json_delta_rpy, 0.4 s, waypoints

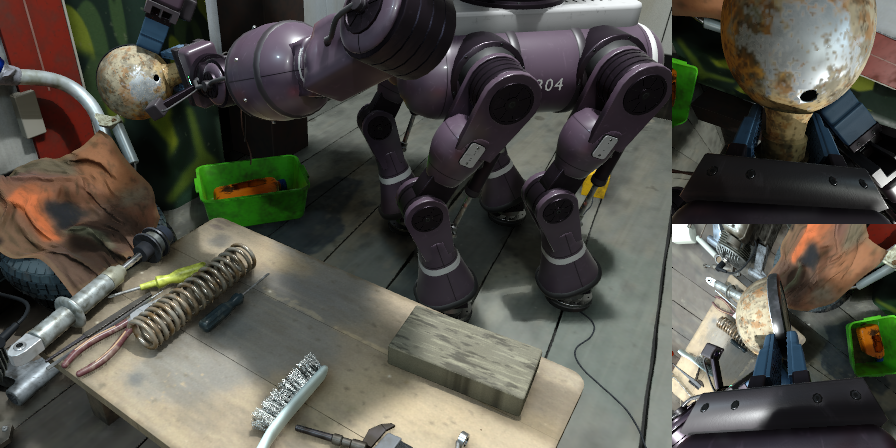R 665 25 376, 46 10 -88, 7 -99 -7, 11. L 622 37 331, 51 -85 -15, 20 -5 98, 50. Camera 519 1056 662, -13 -82 -55, -99 16 0

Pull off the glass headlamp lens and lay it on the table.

{"right": {"position": {"x": 0.2, "y": 0.7, "z": -0.3}, "rotation": {"roll": 0.3, "pitch": 0.1, "yaw": -0.7}, "grip": 0.00}, "left": {"position": {"x": -0.3, "y": 0.0, "z": 1.7}, "rotation": {"roll": 0.0, "pitch": -1.0, "yaw": 0.6}, "grip": 0.42}}
